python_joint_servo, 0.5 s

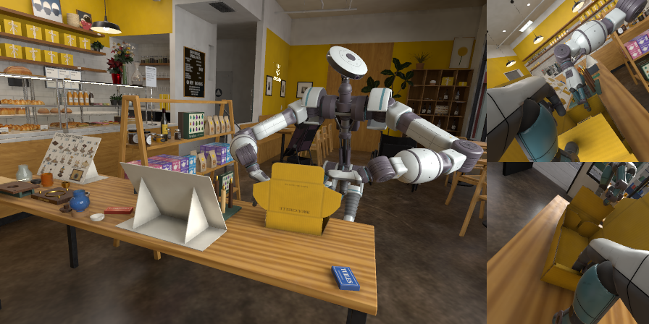R joints 78 40 -61 83 91 -72 -63, 741 -171 61, 4 -8 -100, -5 100 -8, 47, tips 21 12 153, 21 104 155, 8 54 93. L joints 76 53 -68 102 113 -31 -53, 702 84 149, 17 -44 -88, -31 83 -47, 34, tips 23 -20 139, 23 -95 140, 9 -54 92. Torso joints 473. Base. Camera 1881 375 530, -84 -49 -21, -51 86 4
right.servo_j([1.354, 0.702, -1.062, 1.441, 1.580, -1.258, -1.091])
right.gripper.move(0.047)
right.move_thumb(0.021, 0.012, 0.153)
right.move_index(0.021, 0.104, 0.155)
right.move_middle(0.008, 0.054, 0.093)
left.servo_j([1.325, 0.924, -1.182, 1.772, 1.976, -0.546, -0.919])
left.gripper.move(0.034)
left.move_thumb(0.023, -0.020, 0.139)
left.move_index(0.023, -0.095, 0.140)
left.move_middle(0.009, -0.054, 0.092)
torso.move(0.473)
base.move(0.000, 0.000, 0.000)

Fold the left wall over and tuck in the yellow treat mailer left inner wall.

right.servo_j([1.364, 0.673, -1.102, 1.399, 1.538, -1.283, -1.070])
right.move_thumb(0.021, 0.011, 0.153)
right.move_index(0.021, 0.102, 0.155)
right.move_middle(0.008, 0.056, 0.098)
left.servo_j([1.224, 1.091, -1.072, 1.795, 2.164, -0.647, -1.121])
left.move_thumb(0.023, -0.021, 0.139)
left.move_index(0.023, -0.096, 0.140)
left.move_middle(0.009, -0.054, 0.093)
torso.move(0.472)
